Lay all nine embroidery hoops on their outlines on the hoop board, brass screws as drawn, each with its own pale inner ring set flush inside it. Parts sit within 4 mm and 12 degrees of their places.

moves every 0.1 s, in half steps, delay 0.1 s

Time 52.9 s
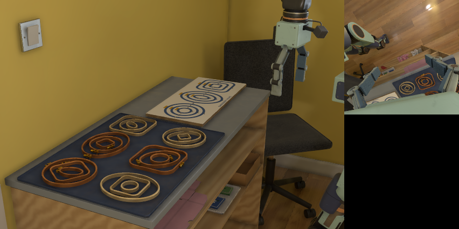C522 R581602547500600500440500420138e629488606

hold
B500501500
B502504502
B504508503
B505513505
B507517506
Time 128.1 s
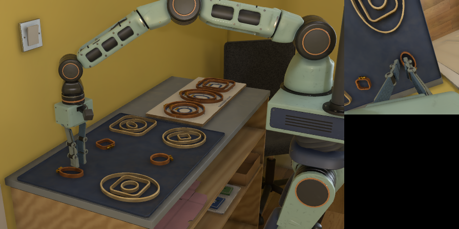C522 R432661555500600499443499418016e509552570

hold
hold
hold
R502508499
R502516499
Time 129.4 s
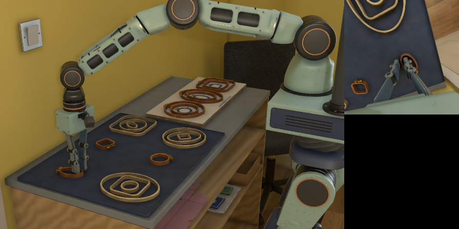C522 R432666555499600499443499418016e509555570

hold
hold
hold
hold
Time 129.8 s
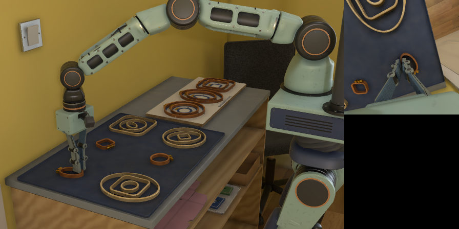C522 R432666555499600499443499418006e509555570

hold
R500486500
R501468502
R510446515
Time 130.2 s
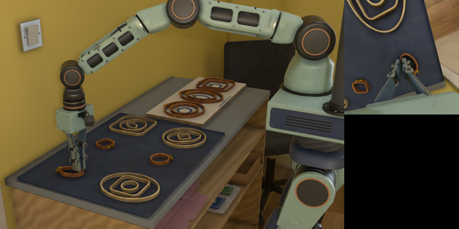C522 R432663555499600499443499418006e509552571

R521438533499502498500
R537448559
R554468580499502498500
R563484592499504498500
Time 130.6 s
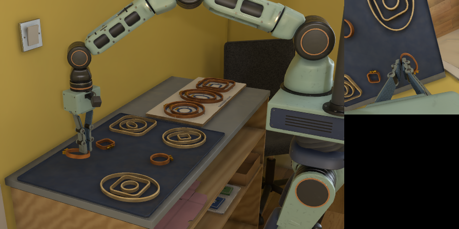C522 R440653566499600499442499418006e515538579

R564492594
R561498592499502498500
R562500594502504499500e537466559
R564500594e538470556
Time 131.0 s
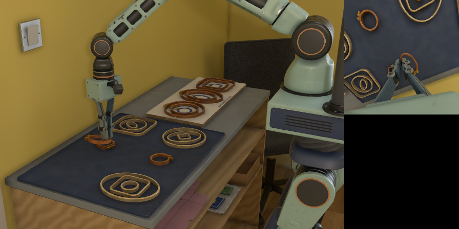C522 R453652587499600500440499420006e523528591

R563500592499502498500
R561500592499502498500
R564500594499504498500
R564500594
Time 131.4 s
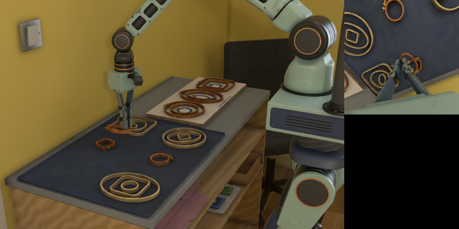C522 R466652607499600499438499421006e532523602

R564500594502504499500
R561500592502504499500
R563500592
R564500594499502498500
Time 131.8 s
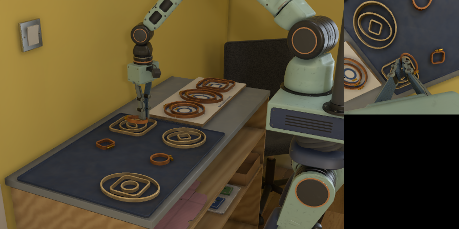C522 R480652627500600500437499423006e541520612

R561500592500504500500e546500549
R562500594502504499500e548502548
R564500594502504499500e546504542
R563500592
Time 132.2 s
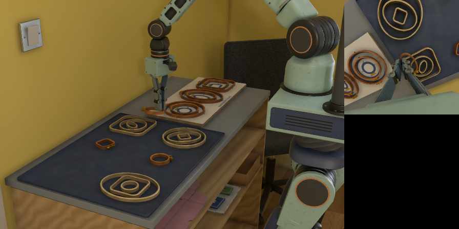C522 R493652647500600500435500424006e552521622

R564500594500502500500
R564500594500504500500
R561500592
R561500592502502499500
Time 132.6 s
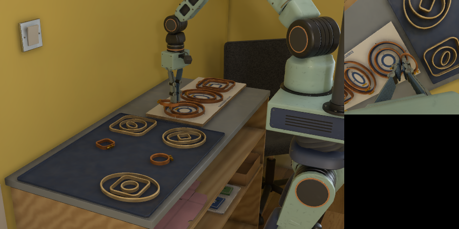C522 R507652668500600500433499426006e561523630

R563500592502504499500
R563500592
R561500592500504500500
R561502592
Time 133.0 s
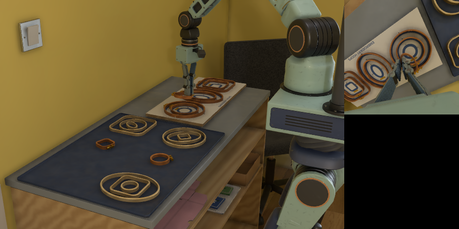C522 R520651688500600499431499427006e569529638

R563502592502502499500e539540534
R560504589502504499500
R555510582
R542520565
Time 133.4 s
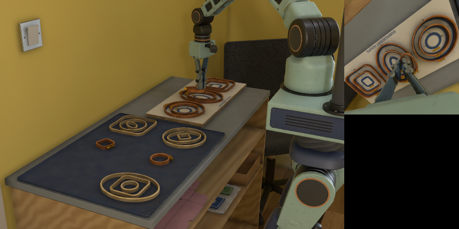C522 R533653707500600499430499429006e576539645

R531526548
R519526527
R509522512502502499500
R501514504
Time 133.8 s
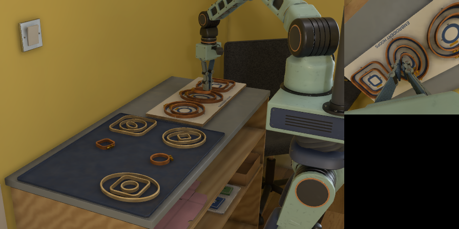C522 R538658714500600500429500429006e577547647

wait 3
R500500500
hold
hold
R498506501501504502500
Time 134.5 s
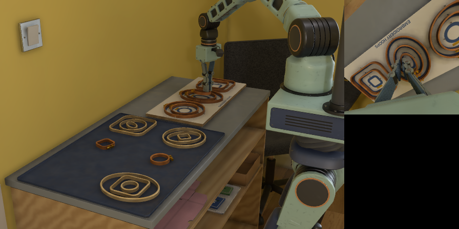C522 R537659714500600500429500430006e577547647

R496512501500506504500
R498516501
R500516500500502500500
R500514500
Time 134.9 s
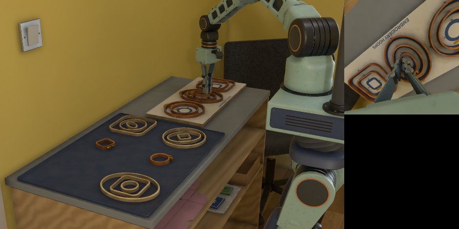C522 R537662714498600500427499432006e577549648

R500512500
hold
R500502500500500500510
R500500500500500500506
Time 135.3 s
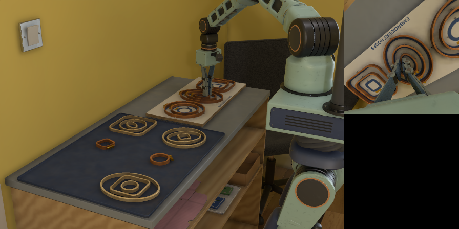C522 R537663714499600500427499432006e577550648

hold
hold
hold
hold
R500486500
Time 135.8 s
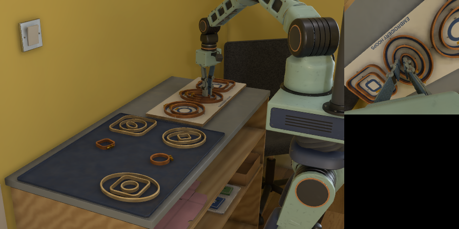C522 R537663714499600500427499432012e577550648

R497470497
R485456482500496500500
R466450462500492500510
R447460441500486500500
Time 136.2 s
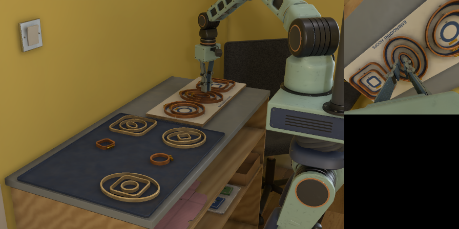C522 R533655710498600500429499430013e576542646

R435476426500484500500
R430490418500482500500
R427494416498482501500e469470475
R427498415497482499500e468480478
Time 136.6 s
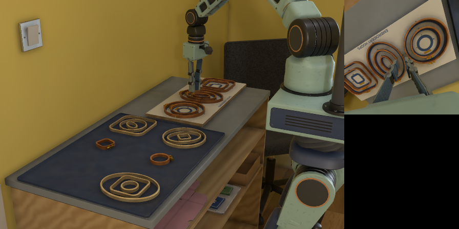C522 R519652693498600500439499421022e570532640

R427500416499482498500
R426500417500482500500
R428500418498482501500
R427500416498482501500
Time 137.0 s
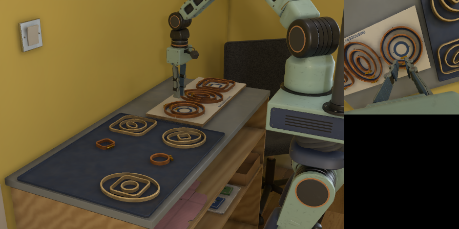C522 R503651675499600500450499413022e561529634

R427500416500482500500
R427500416500482500500
R427500415500482500500
R427500416498482501500
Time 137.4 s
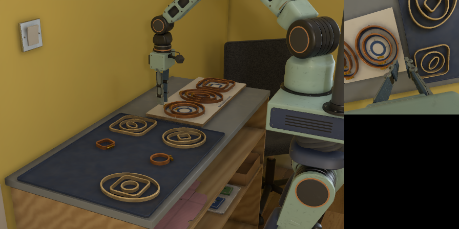C522 R488652656499600500462500407022e551527627

R427500416498482501500e458510475
R427500416500482500500e457512471
R428500418500482500500
R427500416500482500500
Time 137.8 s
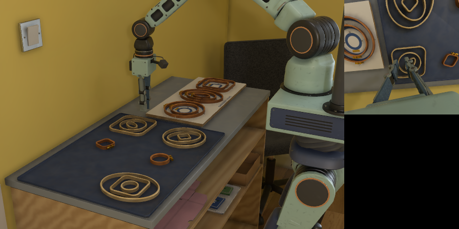C522 R472652638499600500475499403022e541530620

R427500416500482500500
R427502416500482500500
R431504419500482500500
R434510422500482500500
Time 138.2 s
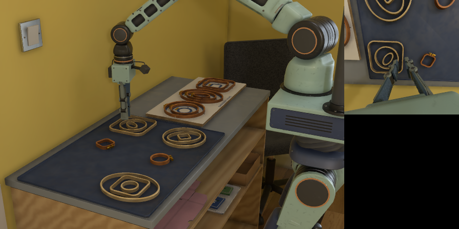C522 R457652620500600500488500401022e530535611

R439518429498484501500
R453530445499488503500
R469536465501492502500
R485534482
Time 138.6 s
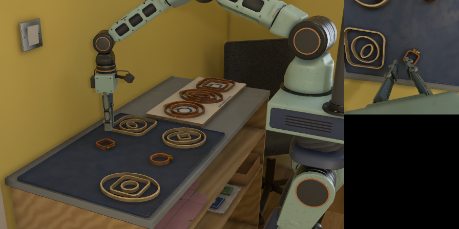C522 R447658608500600499498499400022e522543604

R493524494
R498514501
hold
R500500500
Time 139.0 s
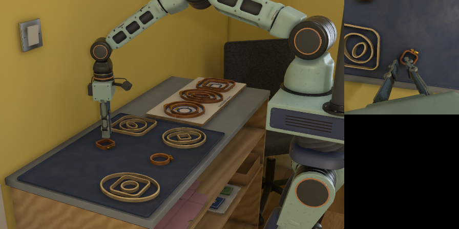C522 R446661607500600499498499400022e521546604

hold
hold
hold
R498506501
R497514499
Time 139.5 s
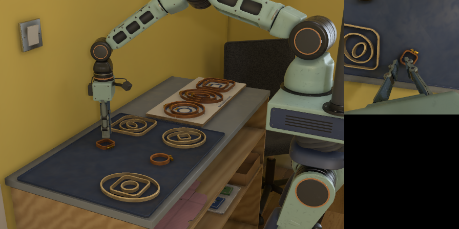C522 R446661607500600499498499400022e521546604

R499518498
R500518500e499516509
R500514500e498514507
R500510500
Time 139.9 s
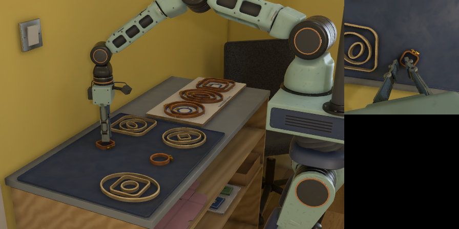C522 R445665607500600499498499400022e520549605

R499506498
hold
hold
R500500500500500500478
hold
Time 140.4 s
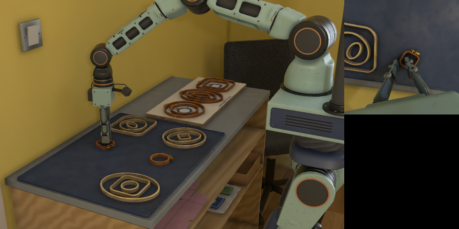C522 R445666607500600499498499400022e520549604

hold
hold
hold
hold
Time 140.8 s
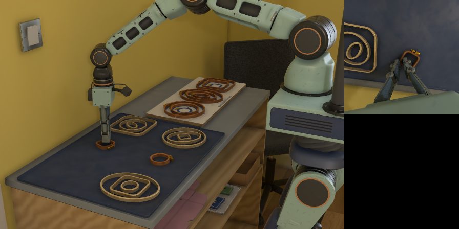C522 R445666607500600499498499400012e520549604

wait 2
R501488502
R501472502
R500450500
R500438500
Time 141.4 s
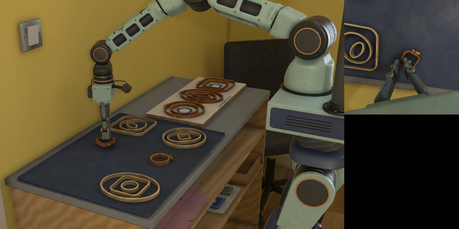C522 R445660607499600500498500400012e522545604

R500446500
R502464499
R499484498
hold
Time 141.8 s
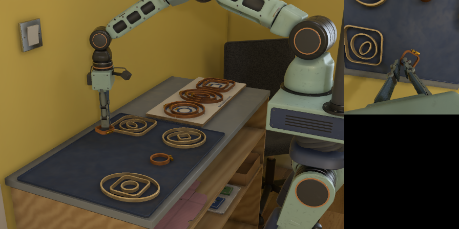C522 R445651607500600499498499400012e523540604

hold
hold
hold
B500497500
B500493500
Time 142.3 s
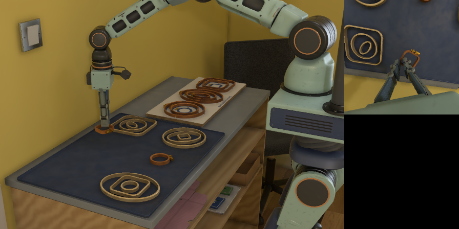C522 R445652607500600500498500400012e523540604

B500487500
B500482500
B500478500
B500474499
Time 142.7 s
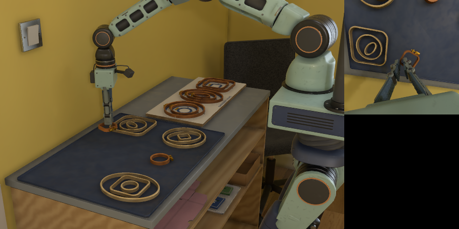C522 R449652614500600500498500400012e526540611

B500470499
B500467500
B500466500
B500465499
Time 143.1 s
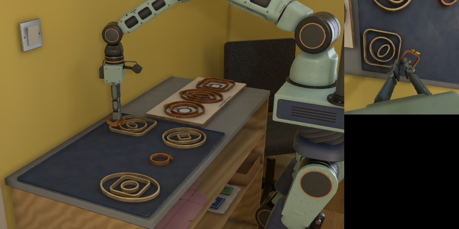C522 R455652626500600499498499400012e533540623

B500463499
B500463500
B500464500
B500465500
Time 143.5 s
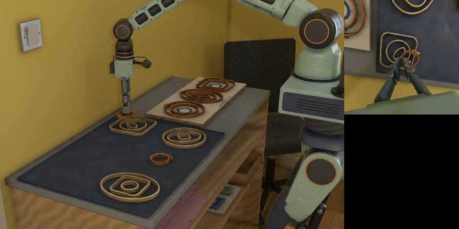C522 R462652641500600499498499400012e540540638

B500467499
B500471499
B500474500
B500478500
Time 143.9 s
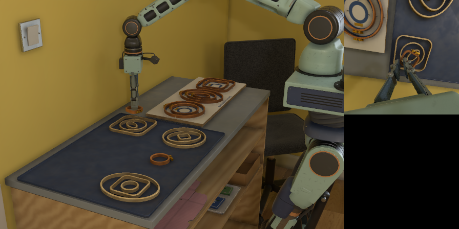C522 R468652653500600499498499400012e546540649

B500482500
B500487500
B501492500
hold
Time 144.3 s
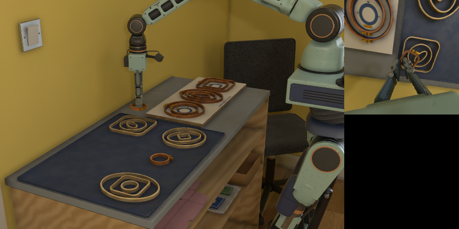C522 R470651658500600499498499400012e548540655

hold
hold
hold
hold
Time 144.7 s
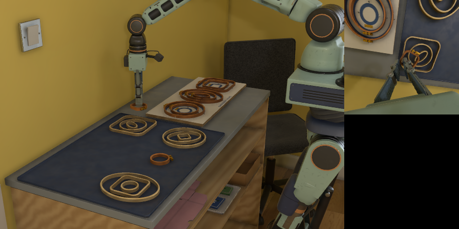C522 R470652658500600499498499400012e548540655

R504500505500504500500
R511500511500512500500
R521500522500520500500
R528500530500526500500
R535500536500532500500
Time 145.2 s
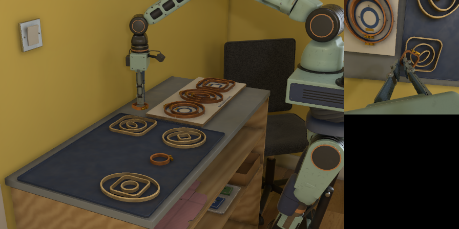C522 R473652662500600500487500401012e550538657

R537498540500536500500
R537498540499538498500
R537500540499538498500
R539500541500538500500
